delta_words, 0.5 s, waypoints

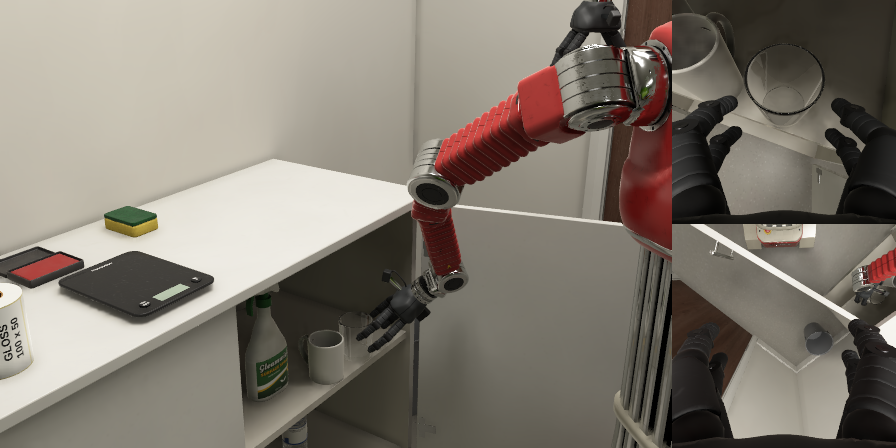R 518 288 1583, 0 100 0, -99 0 -15, 126, tips 18 -74 147, 18 74 147, -18 74 147, -18 -74 147. L 74 856 1551, -66 72 22, 31 0 95, 95, tips 18 56 147, 18 -55 146, -18 -55 146, -18 55 147. Camera 927, -1 36 93, 100 2 0

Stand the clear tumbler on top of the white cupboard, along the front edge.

R right 0 tipaway 0 L left 37 down 13 away 11 tipaway 0 close 1t500500500i500500500m500500500r500500500
